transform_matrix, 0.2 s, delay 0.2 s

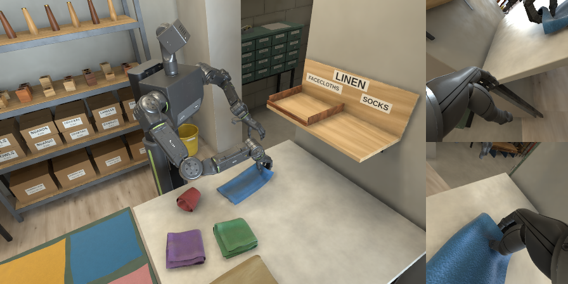R 485 56 29, -4 -10 -99, 35 93 -11, 7, tips 13 31 104, 17 50 105, 3 50 105, -11 47 103, -23 48 92. L 359 282 41, 13 1 -99, -99 0 -13, 60, tips 13 -3 105, 18 -76 106, 3 -75 105, -11 -76 102, -23 -77 91. Base. Camera 827 -860 907, -45 67 -58, 86 51 -8
right matrix: -0.934 0.354 -0.042 0.485 0.357 0.929 -0.097 0.056 0.004 -0.106 -0.994 0.029; gripper: 0.007; thumb: 0.013 0.031 0.104; index: 0.017 0.050 0.105; middle: 0.003 0.050 0.105; ring: -0.011 0.047 0.103; little: -0.023 0.048 0.092
left matrix: -0.001 -0.991 0.135 0.359 -1.000 0.002 0.007 0.282 -0.007 -0.135 -0.991 0.041; gripper: 0.060; thumb: 0.013 -0.003 0.105; index: 0.018 -0.076 0.106; middle: 0.003 -0.075 0.105; ring: -0.011 -0.076 0.102; little: -0.023 -0.077 0.091
base: 0.000 0.000 0.000

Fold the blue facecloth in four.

right matrix: -0.934 0.353 -0.047 0.486 0.356 0.925 -0.131 0.061 -0.003 -0.139 -0.990 0.021; gripper: 0.000; thumb: 0.014 0.039 0.101; index: 0.017 0.045 0.103; middle: 0.003 0.048 0.104; ring: -0.011 0.046 0.102; little: -0.023 0.047 0.092
left matrix: -0.001 -0.991 0.135 0.359 -1.000 0.002 0.006 0.281 -0.007 -0.135 -0.991 0.042; middle: 0.003 -0.076 0.105; ring: -0.010 -0.076 0.102
